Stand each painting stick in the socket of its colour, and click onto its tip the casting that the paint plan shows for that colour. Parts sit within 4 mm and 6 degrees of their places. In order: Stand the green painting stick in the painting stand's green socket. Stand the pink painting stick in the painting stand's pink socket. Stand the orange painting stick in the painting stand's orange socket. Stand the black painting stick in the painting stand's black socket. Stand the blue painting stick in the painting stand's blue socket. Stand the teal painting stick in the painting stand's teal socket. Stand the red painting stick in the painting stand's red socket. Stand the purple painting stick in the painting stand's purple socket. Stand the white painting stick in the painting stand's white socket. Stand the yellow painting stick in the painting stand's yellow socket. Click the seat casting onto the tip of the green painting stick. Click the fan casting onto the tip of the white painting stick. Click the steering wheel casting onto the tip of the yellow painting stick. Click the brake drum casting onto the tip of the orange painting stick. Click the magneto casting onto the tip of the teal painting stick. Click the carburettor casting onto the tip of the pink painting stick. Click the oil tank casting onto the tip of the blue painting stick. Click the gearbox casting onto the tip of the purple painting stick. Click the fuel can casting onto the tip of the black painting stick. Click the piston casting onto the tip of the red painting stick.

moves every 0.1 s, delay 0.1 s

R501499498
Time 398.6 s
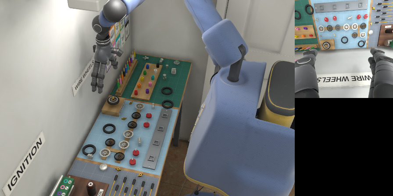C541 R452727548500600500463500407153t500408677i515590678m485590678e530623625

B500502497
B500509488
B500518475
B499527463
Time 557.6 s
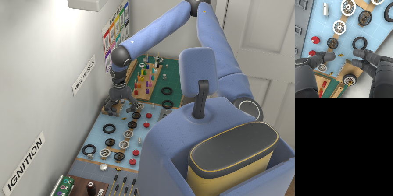C541 R464790548501600500401501486044t500466659i515532660m485532660e550663599

R485505447e462505489
R486506447e461505487
R485505447
R485505447
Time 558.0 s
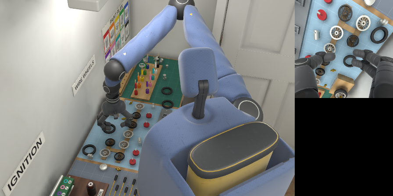C541 R457793523501600500401501486044t500466659i515532660m485532660e531665592

R485506447
R485506447500500501500e458506478
R485505447e458504474
R486506448e459506473
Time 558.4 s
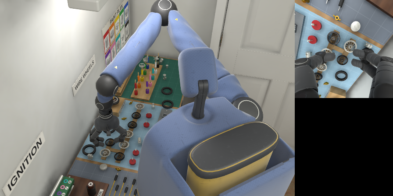C541 R452795503501600501401501486044t500466659i515532660m485532660e511666581

R487511452e462511475
R489516460
R493521477
R498523492
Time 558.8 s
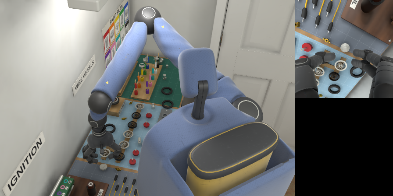C541 R447802486501600501401501486044t500466659i515532660m485532660e496672571

R501515499
R501505500
hold
hold
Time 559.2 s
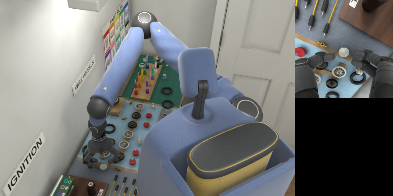C541 R447806486500600500401500486044t500466659i515532660m485532660e495675571

hold
hold
R501499500
R501500501
hold
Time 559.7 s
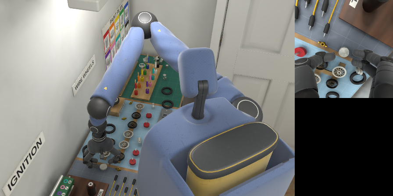C541 R447806487500600500401500486044t500466659i515532660m485532660e495675572

hold
hold
R500499499500495500500t500498501
R500499498500489500500t500502499i500496499m500497499
R500499498500485500500t500501499i500498500m500498500
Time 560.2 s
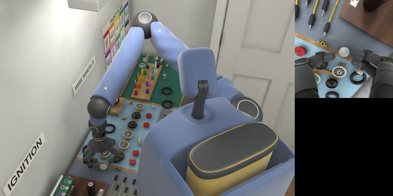C541 R447807487500600500402500478044t500465659i515532660m485532660e495675572

R500498499500482500500t500503499i500497499m500497499e501493497
R500498499500481500500i500500501m500500501
R500499498500481500500
R500499498500481500500
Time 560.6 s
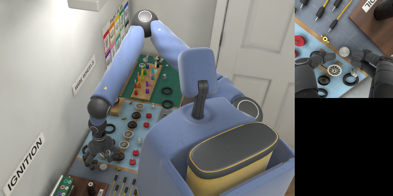C541 R447806486500600500410500455040t500468658i515530660m485530660e495672570

R500499499500480500500
R500499499500480500500
R501499498500481500500e501493497
R501499498500481500500
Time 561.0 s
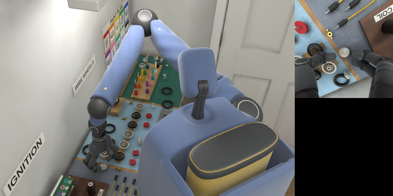C541 R447806486500600500428500431040t500468658i515530661m485531660e495670569

R500499499500481500500
R500499499500481500500
R500498499500482500500
R500498499500485500500
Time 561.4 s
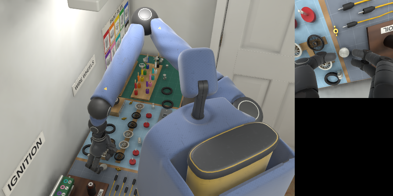C541 R447806486500600500450500413040t500468658i515530661m485531660e495668568

R500499499500489500500
R500500498500494500500
hold
R500499499
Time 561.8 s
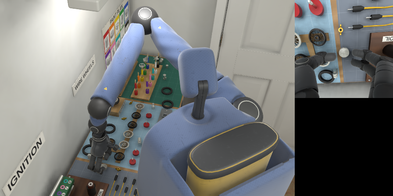C541 R447806486500600500463500407040t500468658i515530661m485531660e495667567

hold
R501500499
R501506500e498502499
R500512500
R500514500
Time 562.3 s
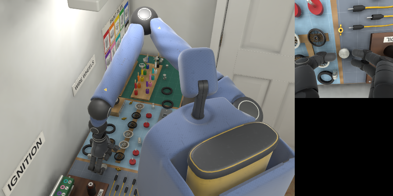C541 R447809486500600500463500407040t500468658i515530661m485531660e494668567

R500513500
R500508500
Rt500499502
hold
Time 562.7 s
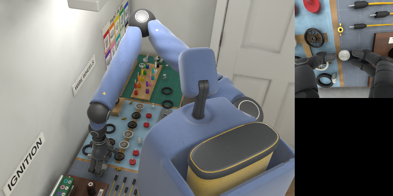C541 R447811486501600503462503407040t500468657i515530661m485531660e492669565

R500506500497499501500
hold
R500505500t500499503
R500499500
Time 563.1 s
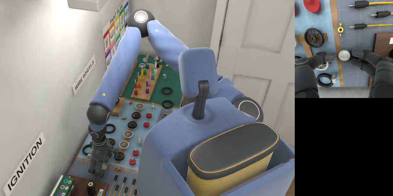C541 R447811486501600504463504407040t500468658i515530661m485531660e491669564

R500492500
R500487500
R501485499t500500499
R501490498
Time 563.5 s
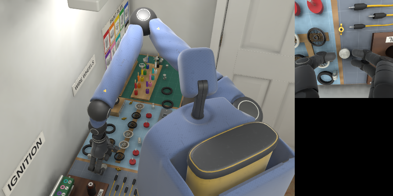C541 R447807486500600501463501407041t500467660i515530661m485531660e495667567

R500496498
hold
hold
R500500499500496500500
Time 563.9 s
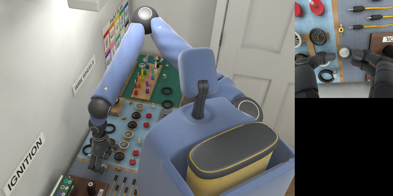C541 R447806486500600500463500407041t500468659i515530661m485531660e496667567

R500500499500492500500
R500500499500488500500e501496498
R500500499500485500500
R500500499500484500500
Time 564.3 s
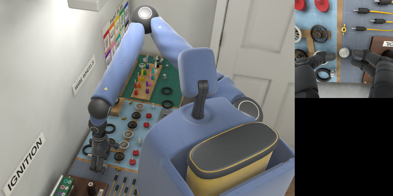C541 R447806486500600500479500402041t500468659i515530661m485531660e496666566

R500500500500483500500
R500500500500483500500
R500501499500484500500
R500502499500486500500
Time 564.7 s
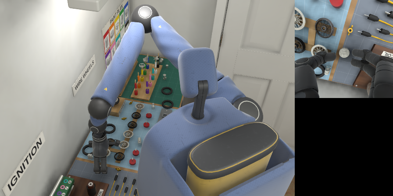C541 R447807486500600500504500400041t500468659i515530661m485531660e495665565

R500505499500489500500e498498497
R500511499e495505498
R500516499
R500512500
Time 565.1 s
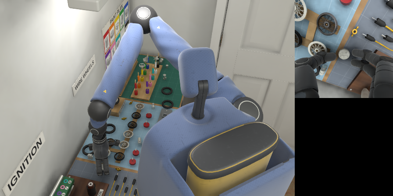C541 R447810486500600500514500401039t500469657i515530661m485531660e493665564

R501509499500500500500
hold
hold
R501500500t500499504
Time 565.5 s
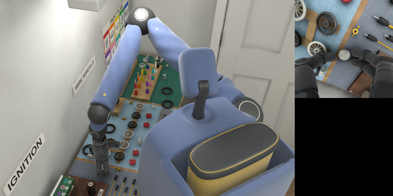C541 R447811486500600504514504401040t500469657i515530661m485531660e492665562

R501493500t500498504
R501488500
R501486499t500499500
R500490498t500501499
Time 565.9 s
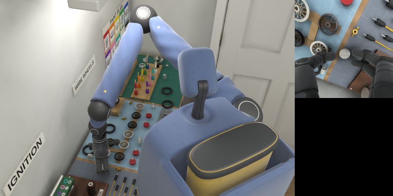C541 R447806486500600501514501401041t500467660i515530661m485531660e495663564

hold
R500499499t500501499
Rt500500499
R500499499500499500500
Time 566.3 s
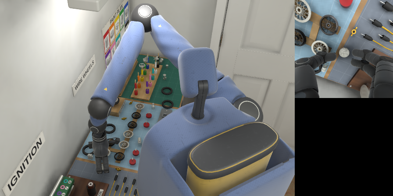C541 R447806486500600500514500401040t500468659i515530661m485531660e496663564

R500500499500496500500
R500500499500492500500
R500500499500488500500e501496499
R500500499500485500500
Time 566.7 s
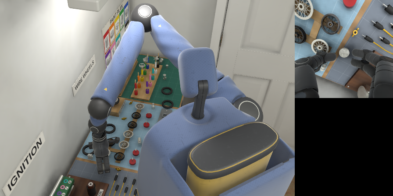C541 R447806486500600500528500404040t500468659i515530661m485531660e495662564

R500500499500484500500
R500500500500483500500
R500500500500483500500
R500501499500484500500
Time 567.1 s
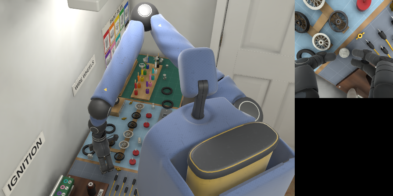C541 R447806486500600500549500413040t500468659i515530661m485531660e495661563

R500502499500487500500e499497497
R501505499500490500500
R501512499500494500500
R500516498
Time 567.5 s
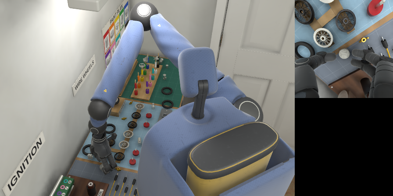C541 R447809486500600500562500421040t500468659i515530661m485531660e494661562

R500511499
hold
hold
hold
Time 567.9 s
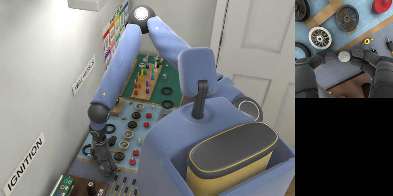C541 R447812486500600500562500421040t500468659i515530661m485531660e493663562

R500500499
R500500499
R500500499
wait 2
R500501499t500505500i500495500m500496500
Rt500512500i500488500m500488500
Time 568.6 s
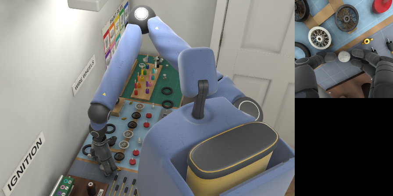C541 R447813486500600500562500421039t500469659i515530660m485530660e492664562

R500501499t500512500i500488500m500488500
Rt500509500i500495500m500495500
Rt500495500
Rt500503496i500494497m500494497
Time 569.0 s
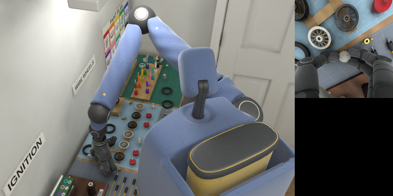C541 R447813486500600500562500421022t500478659i515522661m485522661e492664562

Rt500511492i500487493m500486493
Rt500519488i500483491m500483491
Rt500518490i500485492
R500498499t500520489i500482491m500481491
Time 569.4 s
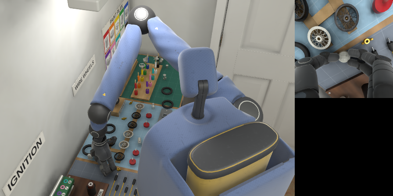C541 R447813486500600500562500421021t500477657i515519659m485521659e492664562

R500487499
R501474501i500482492
R504470512t500519490i500483492m500482491e523477507
R507473524t500518490i500484492m500483491
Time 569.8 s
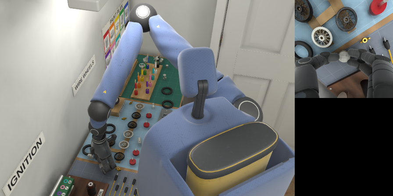C541 R447806487500600500562500421021t500477658i515519660m485520660e498657563

R510479538t500516491i500485492m500484491
R513486547t500515492i500486493m500485492
R515489551t500514493i500487493m500486493
R514489550t500513493e542490525
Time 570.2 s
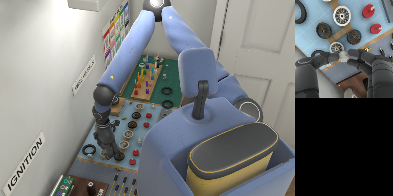C541 R452798504500600500562500421021t500477658i515519660m485520661e515653575

R514488550i500488494m500487493e542490521
R513488549e542492520
R513489550t500513494e542495519
R514489550e540495517
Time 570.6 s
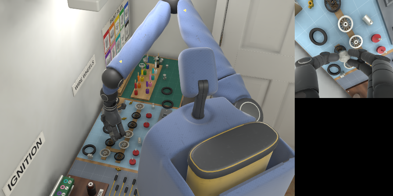C541 R458794527500600499562500421021t500477658i515519660m485520661e534649584

R514489550t500512494i500489494e539495515
R513489550e538495512
R513489549e537497511
R513488549e535497510
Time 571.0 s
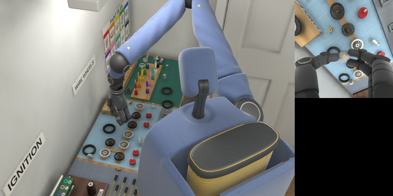C541 R464790549500600499562499421021t500477658i515519660m485520661e551647590

R514489550e533497508
R513489550e531498506
R513489550e529499505
R513488550e527499505
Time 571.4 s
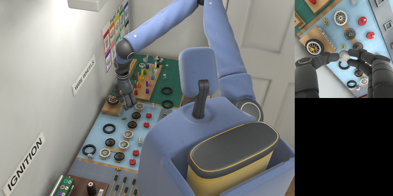C541 R470785572500600499562500421021t500477658i515519660m485520661e565645593

R513488549e524499504
R514488550e521499503
R514488550e519500502
R513488549e520510508
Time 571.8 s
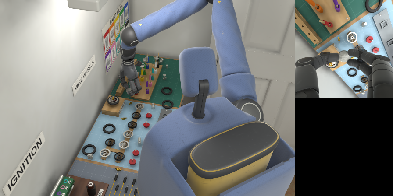C541 R476780597500600499562499421021t500477658i515519660m485520661e575644594

R513489549e520517512
R513489550e516515511
R513489549e515518512
R512491546e511517510
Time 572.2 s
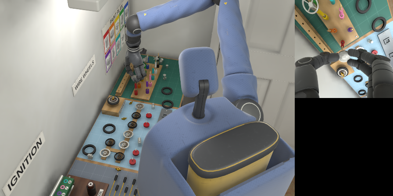C541 R482776616500600499562499421021t500477658i515519660m485520661e584651599

R510500535
R506506522
R502509510
R500509502
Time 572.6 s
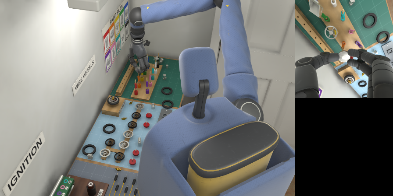C541 R485778631500600499562499421021t500477658i515519660m485520661e585655601

R499507498
R500504498
R500501499
hold
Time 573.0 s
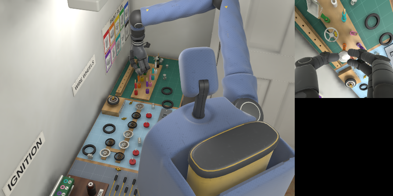C541 R485780631500600500562500421021t500477658i515519660m485520661e585657602

hold
R499498498
hold
hold
hold
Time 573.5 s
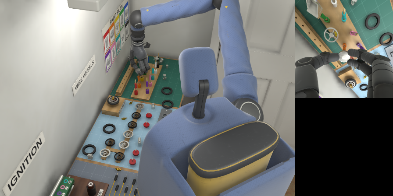C541 R485780631500600500562500421021t500477658i515519660m485520661e585656602

R499497498
hold
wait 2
R500499500501500499500
R500500501
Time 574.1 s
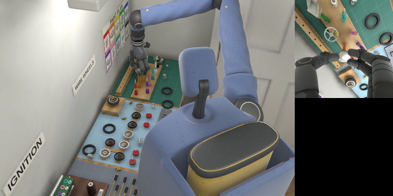C541 R485780631501600500562500421021t500477658i515519660m485520661e584656602

R499501500501500499500
hold
R500501499
R500502499t500512495i500488494m500486492
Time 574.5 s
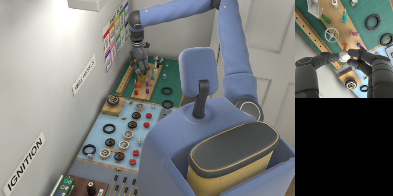C541 R485781631501600501562500421021t500477658i515519660m485520661e583656602

R500504499
R499504498
R499502498
hold
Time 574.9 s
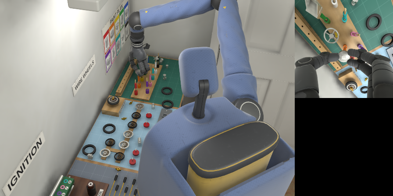C541 R485783631501600501562500421021t500476658i515519660m485520660e583658602

hold
R502499498
R504500497
R503503497
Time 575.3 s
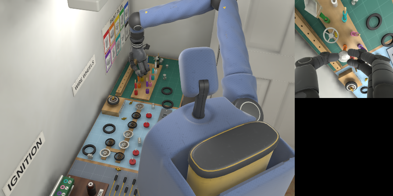C541 R486783631501600501562500421021t500476658i515518660m485520660e584658602

R501505498
R500507498
R500510499
R500510499
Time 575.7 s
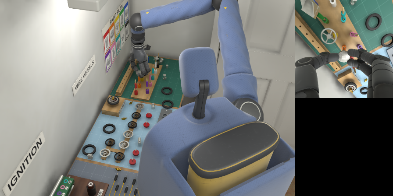C541 R486784630501600501562500421021t500476658i515518660m485520660e584659603

R500508499t500517492i500487494m500486494
R501502499t500519490i500486493m500485493
R501495499t500520490i500485493m500484493
R500489499e500493497
